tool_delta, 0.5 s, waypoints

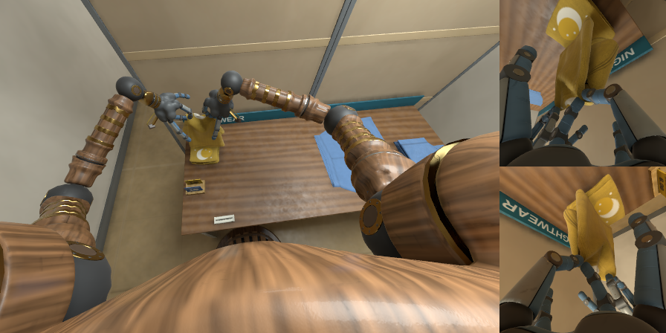R -190 652 620, -45 86 25, -89 -40 -22, 0, tips 0 -11 176, 116 0 177, 0 7 173, -116 0 177. L -316 652 607, 39 86 33, -92 40 6, 0, tips 0 11 175, 116 0 177, -1 -9 173, -115 0 177. Base. Camera 970, 0 89 45, 100 0 0

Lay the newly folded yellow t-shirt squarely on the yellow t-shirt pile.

R439508543501497501500t500521484i500500500m500471477r500500500 L438540522500498502499t500481487i500500500m500528478r500500500 B500500500
